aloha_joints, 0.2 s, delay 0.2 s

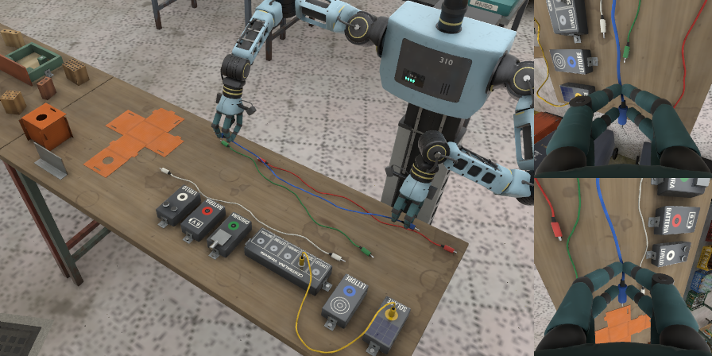R joints 31 98 -48 105 90 -53 12, 445 -486 156, 34 2 -94, 94 -3 34, 0, tips 19 -7 132, 19 6 132, -19 11 130, -19 -13 130. L joints 39 34 -51 123 39 -103 61, 444 112 156, 33 -3 -94, -94 0 -33, 0, tips 19 5 131, 19 -8 131, -19 -12 130, -19 12 130. Torso joints 802. Base. Camera 1349 308 1194, -57 -40 -72, -57 82 0
[0.686, 0.601, -0.888, 2.145, 0.684, -1.800, 1.066, 0.00, 0.019, 0.005, 0.131, 0.019, -0.008, 0.131, -0.019, -0.012, 0.130, -0.019, 0.012, 0.130, 0.544, 1.709, -0.834, 1.832, 1.574, -0.920, 0.211, 0.00, 0.019, -0.007, 0.132, 0.019, 0.006, 0.132, -0.019, 0.011, 0.130, -0.019, -0.013, 0.130, 0.802, 0.000, 0.000, 0.000]

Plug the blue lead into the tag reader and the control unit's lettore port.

[0.694, 0.598, -0.888, 2.147, 0.679, -1.804, 1.067, 0.00, 0.019, -0.011, 0.122, 0.019, 0.017, 0.117, -0.019, 0.008, 0.120, -0.019, -0.009, 0.120, 0.548, 1.716, -0.834, 1.835, 1.580, -0.909, 0.210, 0.00, 0.019, 0.010, 0.123, 0.019, -0.019, 0.117, -0.019, -0.011, 0.120, -0.019, 0.008, 0.120, 0.802, 0.000, 0.000, 0.000]
